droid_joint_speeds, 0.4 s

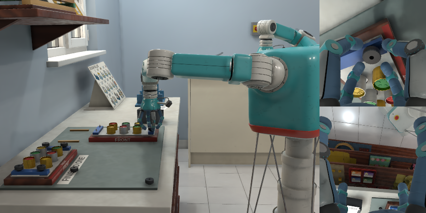R joints 82 81 -42 138 120 -102 -10, 281 -266 257, 0 0 -100, 0 100 0, 126, tips 0 -73 123, 72 0 123, 0 72 123, -72 0 123. L joints 85 58 -88 86 -83 75 -167, 526 280 65, 0 0 -100, -85 52 0, 39, tips 0 26 123, 27 0 123, 0 -27 123, -26 0 123. Torso joints 393. Base. Camera -506 1372 457, 65 -73 -20, -75 -66 -2

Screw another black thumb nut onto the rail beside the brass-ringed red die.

[0.00, 0.00, 0.00, 0.00, 0.00, 0.00, 0.00, 0.00, 0.000, 0.000, 0.000, 0.000, 0.000, 0.000, 0.000, 0.000, 0.000, 0.000, 0.000, 0.000, 0.00, 0.61, 0.03, 0.59, 0.03, 0.04, 0.51, 0.68, 0.000, 0.000, 0.000, 0.000, 0.000, 0.000, 0.000, 0.000, 0.000, 0.000, 0.000, 0.000, 0.000, 0.000, 0.000, 0.000]
